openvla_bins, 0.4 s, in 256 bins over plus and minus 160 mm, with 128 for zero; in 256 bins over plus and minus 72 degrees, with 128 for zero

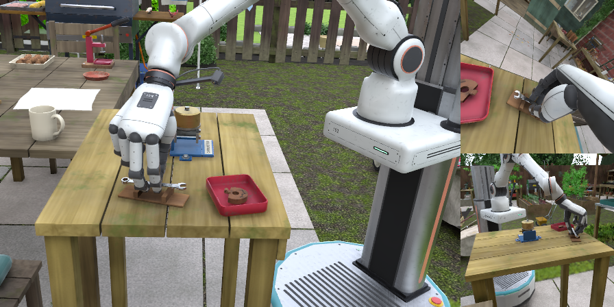R -157 58 936, -7 93 37, -25 34 -91, 7, tips 21 48 177, 34 75 177, 9 77 178, -14 61 80, -31 59 72. Base. Camera 477, 6 -91 -40

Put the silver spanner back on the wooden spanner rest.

128 130 129 128 128 128 1 128 128 128 128 128 128 128 128 128 128 128 128 128 128 128 128 128 128
